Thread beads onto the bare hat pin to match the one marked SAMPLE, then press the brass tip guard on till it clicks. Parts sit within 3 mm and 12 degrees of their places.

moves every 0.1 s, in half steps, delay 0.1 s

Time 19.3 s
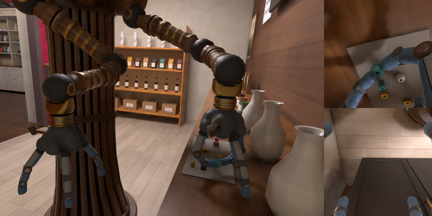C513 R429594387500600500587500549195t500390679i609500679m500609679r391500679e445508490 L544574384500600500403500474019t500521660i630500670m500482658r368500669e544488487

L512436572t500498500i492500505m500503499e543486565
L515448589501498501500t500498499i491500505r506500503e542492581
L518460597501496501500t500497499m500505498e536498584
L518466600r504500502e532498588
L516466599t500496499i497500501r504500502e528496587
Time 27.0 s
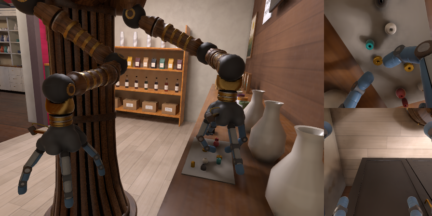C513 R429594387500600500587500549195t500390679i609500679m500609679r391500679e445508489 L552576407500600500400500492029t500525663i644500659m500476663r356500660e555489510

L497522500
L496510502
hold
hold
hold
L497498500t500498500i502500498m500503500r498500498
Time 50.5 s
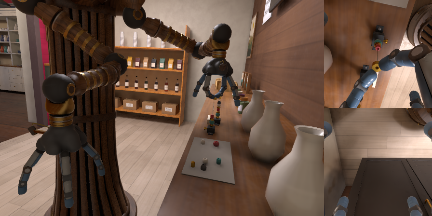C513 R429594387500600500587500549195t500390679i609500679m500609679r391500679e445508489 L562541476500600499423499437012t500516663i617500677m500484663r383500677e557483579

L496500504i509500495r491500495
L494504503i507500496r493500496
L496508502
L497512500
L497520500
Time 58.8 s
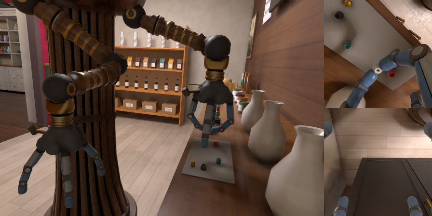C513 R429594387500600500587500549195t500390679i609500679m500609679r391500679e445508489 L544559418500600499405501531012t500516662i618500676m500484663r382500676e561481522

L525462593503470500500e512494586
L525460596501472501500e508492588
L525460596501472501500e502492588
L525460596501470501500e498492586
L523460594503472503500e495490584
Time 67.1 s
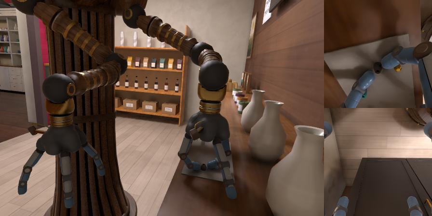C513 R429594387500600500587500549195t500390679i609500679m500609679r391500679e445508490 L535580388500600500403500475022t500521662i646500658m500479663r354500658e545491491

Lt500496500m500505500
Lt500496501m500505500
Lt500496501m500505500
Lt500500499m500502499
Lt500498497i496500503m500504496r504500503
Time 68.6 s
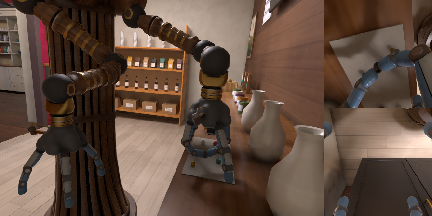C513 R429594387500600500587500549195t500390679i609500679m500609679r391500679e445508490 L536569392500600499403500474011t500515663i625500672m500485663r375500672e549488495

L523456591501498501500e536492578
L525464596501496501500i494500503r504500502e532494583
L525466596e527492581
L525466593504498501500
L525466593
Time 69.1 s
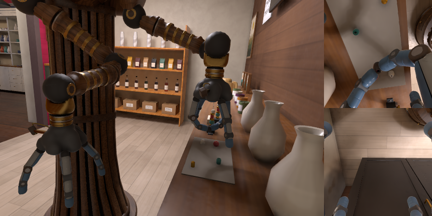C513 R429594387500600500587500549195t500390679i609500679m500609679r391500679e445508489 L543557416501600498404500472011t500515663i617500676m500485663r384500676e559485520

L523466594503498500500
L525466596501496501500e512486586
L525464596
L528464596503498500500
L526466594
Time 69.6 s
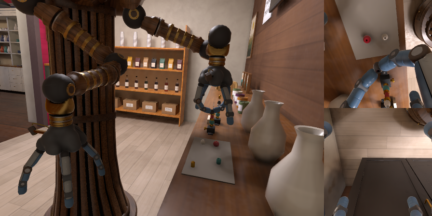C513 R429594387500600500587500549195t500390679i609500679m500609679r391500679e445508489 L551548442500600499405500470010t500515663i616500677m500485663r384500676e563483546

L523466594503498503500e496480585
L523470594503498503500e492480586
L525478593503498500500e486484584
L522490579503498500500
L514504558501496501500
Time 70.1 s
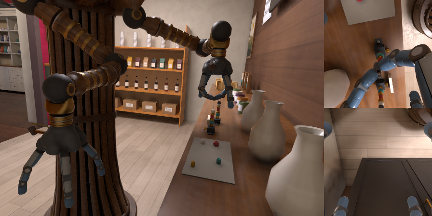C513 R429594387500600500587500549195t500390679i609500679m500609679r391500679e445509489 L559540468500600499405500468010t500515663i616500677m500485663r384500676e561479572

L506510534
L502506513
hold
L497498500
hold
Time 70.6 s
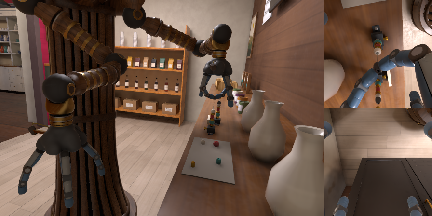C513 R429594387500600500587500549195t500390679i609500679m500609679r391500679e445509489 L562541476500600500406500466010t500515663i616500677m500485663r384500676e558480580

hold
hold
L497496503
hold
hold
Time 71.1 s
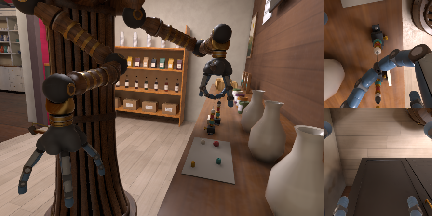C513 R429594387500600500587500549195t500390679i609500679m500609679r391500679e445509489 L562541476500600500406500466010t500515663i616500677m500485663r384500676e558479580

hold
L497504500
L497510497
L497514497t500496497m501505497
L497518500
L496528502
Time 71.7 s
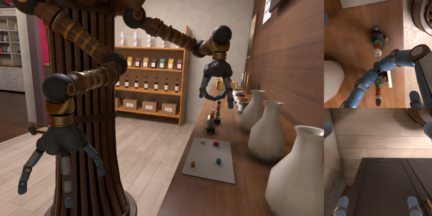C513 R429594387500600500587500549195t500390679i609500679m500609679r391500679e445509489 L562543476500600500406500466010t500515662i616500677m500485663r384500676e558481580

L496536502e496514499
L496538502
L497532500
L497518500
hold
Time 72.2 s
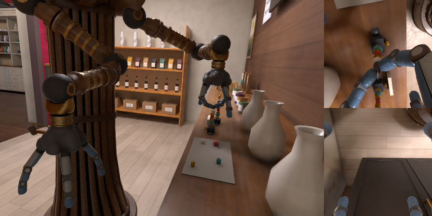C513 R429594387500600500587500549195t500390679i609500679m500609679r391500679e445509489 L562553476500600500406500466010t500515662i616500677m500485663r384500676e556485580

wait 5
L497498500
hold
hold
hold
Lt500498499m501503499
L497496500t500499500m500501500
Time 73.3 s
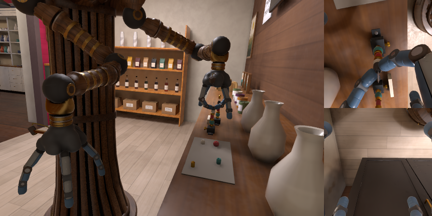C513 R429594387500600500587500549195t500390679i609500679m500609679r391500679e445509489 L562554476500600500406500466011t500515662i616500677m500485663r384500676e556485580

L497494500t500501500m500499500
L497492500t500502500m500498500
L496474499t500503499m500497499
L496456490t500505500i507500497m500495500r493500497
L498456459t500505500i518500490m500494500r482500490e523478453
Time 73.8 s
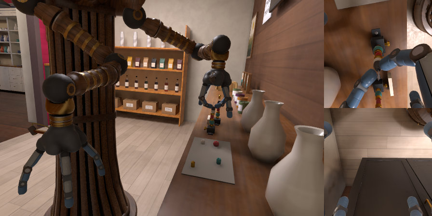C513 R429594387500600500587500549195t500390679i609500679m500609679r391500679e445509489 L562551475500600500406500466014t500517662i616500677m500483663r384500676e557484579

L497470425i520500488r480500488e529482420
L495498404i519500488r481500487e526496403
L495520398t500501500i513500491r486500490e517508398
L492528398i509500493r492500494e509514398
L489530398r495500496e503512398
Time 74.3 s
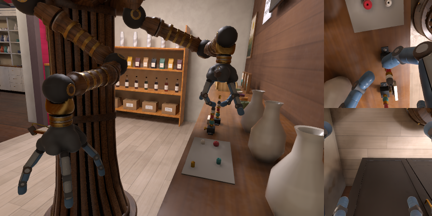C513 R429594387500600500587500549195t500390679i609500679m500609679r391500679e445509489 L561547455499600501406500466025t500522662i641500662m500478663r360500662e563482559

L482530400e499512400
L472530402i502500498e492516401
L462530403r499500499e486516404
L455532408e482512406
L446532412i503500497e478514410
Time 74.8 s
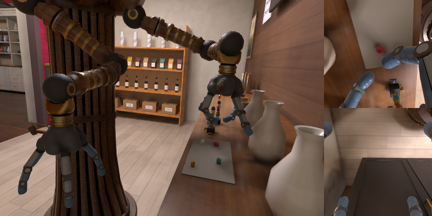C513 R429594387500600500587500549195t500390679i609500679m500609679r391500679e445508489 L556556427499600501406499466025t500523662i644500660m500477663r355500658e562485530

L437530418e472518413
L432530421e468518417
L429530424i504500496e465514417
L428532428e463514420
L432532432e460514426
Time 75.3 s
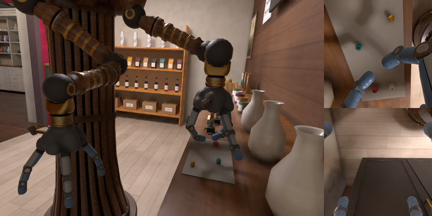C513 R429594387500600500587500549195t500390679i609500679m500609679r391500679e445508489 L539565403499600501406500466025t500523662i643500660m500477663r354500658e554488506

L448532450
L467530468
L483518486
hold
hold
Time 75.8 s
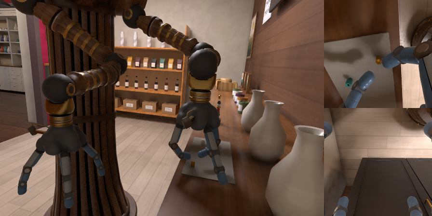C513 R429594387500600500587500549195t500390679i609500679m500609679r391500679e445508490 L528573391500600501406500466025t500523663i643500660m500477663r354500658e546492493

hold
L496516502
L496534502
L496536502
L499528501e491508492
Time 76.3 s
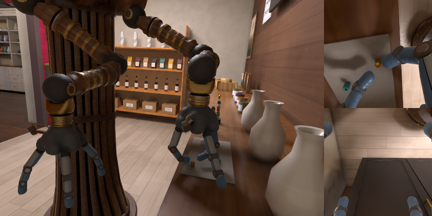C513 R429594387500600500587500549195t500390679i609500679m500609679r391500679e445508489 L527577391500600500406500466025t500523663i643500660m500477663r354500658e545494493

L497516503
hold
hold
Lt500496501i503500498m500504501
hold
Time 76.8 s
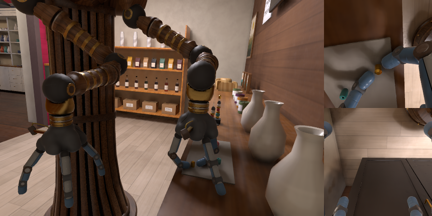C513 R429594387500600500587500549195t500390679i609500679m500609679r391500679e445508489 L527581391500600500406500466025t500522662i643500660m500478662r354500658e544495493

Lt500496501m500504501
Lt500496500m500505500
Lt500495500m500505500
Lt500495500m500505500
Lt500496501m500504501
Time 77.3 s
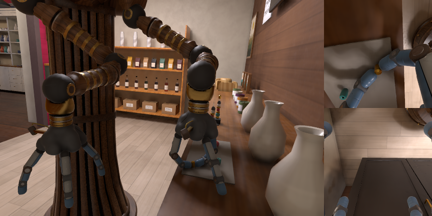C513 R429594387500600500587500549195t500390679i609500679m500609679r391500679e445508489 L527581391500600500406500466011t500515662i646500658m500485662r354500658e544495493

Lt500500499i499500501m500501499r501500501
Lt500499497i494500505m500504496r505500504
Lt500498497i492500506m500505495r508500506
L496494502i492500506m500505497r508500506
L496480502i492500506r508500506
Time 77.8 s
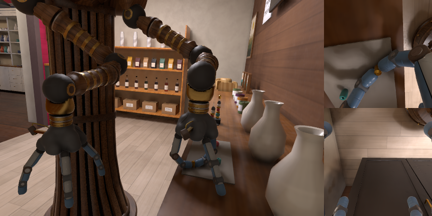C513 R429594387500600500587500549195t500390679i609500679m500609679r391500679e445508489 L527581391500600500406500466008t500514661i641500661m500486661r359500661e544495493

L499462504t500497499i492500506r508500505
L502444510i492500505r508500505
L509434528i492500505r508500505e525474521
L518434553i492500505r507500504e535474544
L526444574i492500505r506500504e538482564
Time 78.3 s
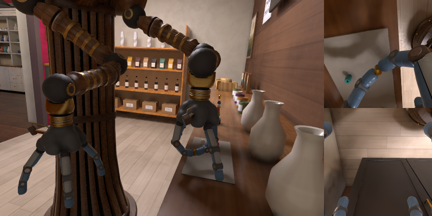C513 R429594387500600500587500549195t500390679i609500679m500609679r391500679e445508490 L529570394500600500406500466007t500514662i629500670m500487662r371500669e548491497

L533456587t500497498i491500505r506500504e536490576
L535464591i492500504r505500503e530494581
L533466593i494500503r507500504e526492583
L533466593r507500503e523490583
L533466593e520490583
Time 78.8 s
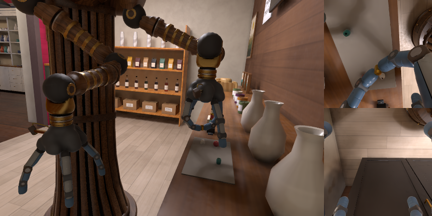C513 R429594387500600500587500549195t500390679i609500679m500609679r391500679e445508489 L538558417500600499406500467007t500514662i618500676m500487662r379500674e558488520

L533466593e516488584
L533466593e512486586
L535466594e508484585
L535466594e503484586
L535466591e499482585
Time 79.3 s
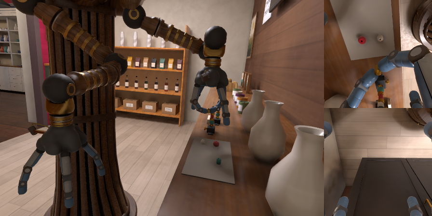C513 R429594387500600500587500549195t500390679i609500679m500609679r391500679e445509489 L548549443500600499406500467007t500514662i616500677m500487662r385500677e563485546

L533466593e496480585
L533472593e492482584
L533480590e486486581
L527492576
L520504558
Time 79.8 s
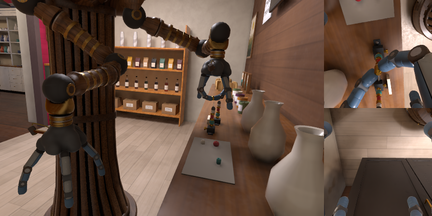C513 R429594387500600500587500549195t500390679i609500679m500609679r391500679e445509489 L558541468500600499406500467007t500514662i616500677m500487662r385500677e560480572

L511508532
L503504511
hold
hold
hold
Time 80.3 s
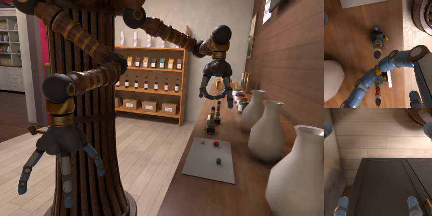C513 R429594387500600500587500549195t500390679i609500679m500609679r391500679e445509489 L562542476500600500406500467007t500514662i616500677m500487662r385500677e558481580

L497502503
L497506503
L496510502
L496514502
L497516500
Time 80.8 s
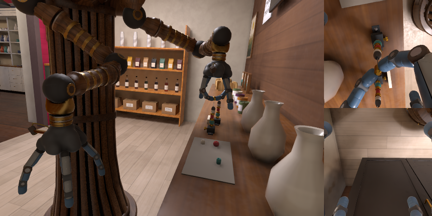C513 R429594387500600500587500549195t500390679i609500679m500609679r391500679e445509489 L562544476500600500406500466007t500514662i616500677m500487662r385500677e557481580

L497514500
L496508502
hold
hold
Lm500503499
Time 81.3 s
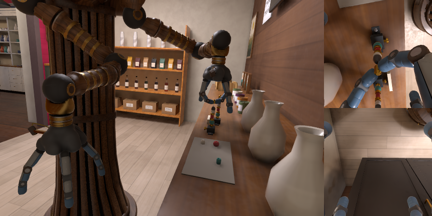C513 R429594387500600500587500549195t500390679i609500679m500609679r391500679e445509489 L562547476500600500406500466007t500514662i616500677m500487662r385500677e557483580

L497494500t500499499m500501499
L497486500t500501500m500499500
L497478500t500502500e507484496
L496476502t500502500m500498500
L496476502t500503500m500498500
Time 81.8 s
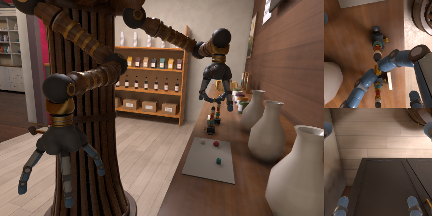C513 R429594387500600500587500549195t500390679i609500679m500609679r391500679e445508489 L562545476500600500406500466010t500515662i616500677m500485662r385500677e557482580

L497484500i502500499m500498500r498500499
Li509500496m500498500r491500496
Li517500491r484500492
Lt500501500i521500486r479500488
Lt500498501i521500484m500502501r478500484
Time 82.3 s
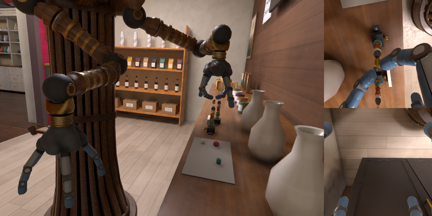C513 R429594387500600500587500549195t500390679i609500679m500609679r391500679e445508489 L562542476500600500406500466015t500518662i625500673m500483662r376500673e558480580

Lt500496501m500504501
Lt500495500r491500493
Lt500495500m500505500
Lt500495500m500506500
Lt500495500m500506500
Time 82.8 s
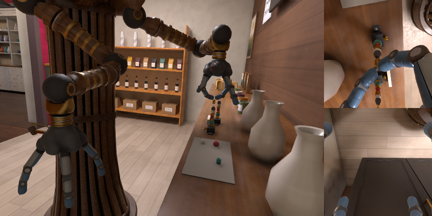C513 R429594387500600500587500549195t500390679i609500679m500609679r391500679e445508489 L562542476500600500406500466007t500513663i645500658m500486663r353500657e558480580

Lt500495500i501500500m500506500
Lt500498498m500503497
Lt500493494i496500504m500511491r503500503
L496504502t500496497i493500506m500507495r509500508
L496510502t500498499i492500507m500504498r509500508
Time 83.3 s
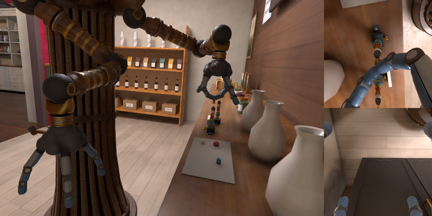C513 R429594387500600500587500549195t500390679i609500679m500609679r391500679e445508489 L562542476500600500406500466000t500508662i646500658m500492662r354500658e558480580

L497512500i492500506m500503499
L497516500t500496498m500507496r502500502
L497522500t500490493i497500502m500515489
L497526500t500485489i494500504m500522481r501500501
Li492500505r504500503
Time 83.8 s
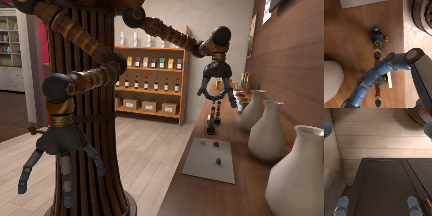C513 R429594387500600500587500549195t500390679i609500679m500609679r391500679e445508489 L562544476500600500406500466000t500507660i635500666m500493660r363500666e557481580

Li492500505r506500504
Li492500505r505500504
Li492500505m500522483r503500502
L496520502i493500504m500521484r499500499
L496508502t500496496i502500499m500511491r496500497
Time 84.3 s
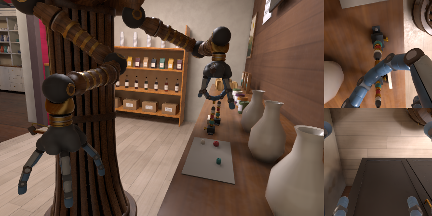C513 R429594387500600500587500549195t500390679i609500679m500609679r391500679e445508489 L562544476500600500406500466000t500506659i624500673m500493659r371500671e557482580

L496494502t500513502i514500491m500491500r491500493
L496478502t500523504i516500490m500480503r485500488e506486497
L491460497498500496500t500520503i516500489m500479503r489500491e510476496
L480444484494500492500t500515502i513500489m500481504r491500493e511478488
L467440468491500486500e514480477
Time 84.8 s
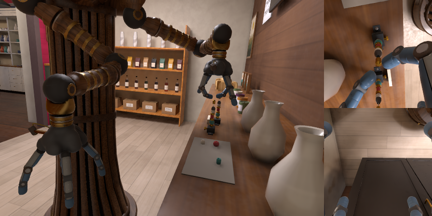C513 R429594387500600500587500549195t500390679i609500679m500609679r391500679e445509489 L562540476501600500406501466028t500526662i637500665m500478661r358500661e559479580

L455452449491500483500e519484457
L443470435488500483500i503500497
L442478428488500483500i503500497
L440478429488502480500i503500497
L442480433487502482500i503500497e514496425
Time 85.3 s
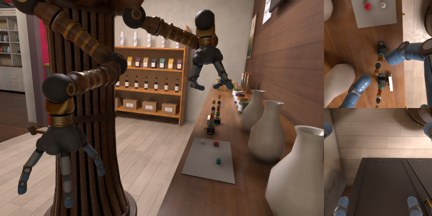C513 R429594387500600500587500549195t500390679i609500679m500609679r391500679e445509489 L550528461516598490407511465045t500532663i640500663m500468663r354500657e563476567

L445482439487500482500i503500498e512494429
L455484452488500483500e507498438
L465488467491500486500i505500496e503502453
L480494484494502492500i505500495e501502479
Li504500496e500500497
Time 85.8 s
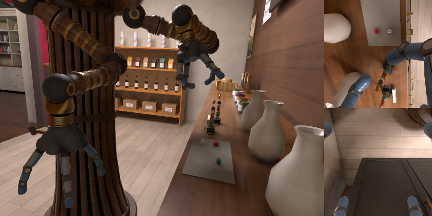C513 R429594387500600500587500549195t500390679i609500679m500609679r391500679e445508489 L538524445532593480410523464045t500532663i642500661m500468663r354500657e565475548

Li503500497
Li505500496
hold
hold
Li501500499
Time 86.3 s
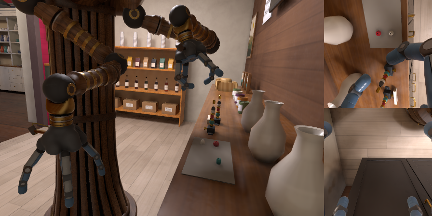C513 R429594387500600500587500549195t500390679i609500679m500609679r391500679e445508489 L537524444532592479410523464045t500532663i645500658m500468663r354500657e566475548

hold
hold
hold
hold
hold
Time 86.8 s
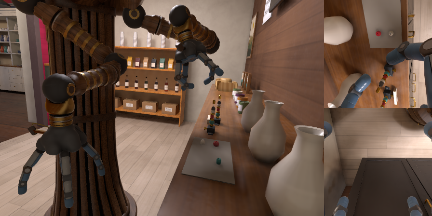C513 R429594387500600500587500549195t500390679i609500679m500609679r391500679e445508489 L537524444532592479410523464045t500532663i646500657m500468663r354500657e566475548

hold
hold
hold
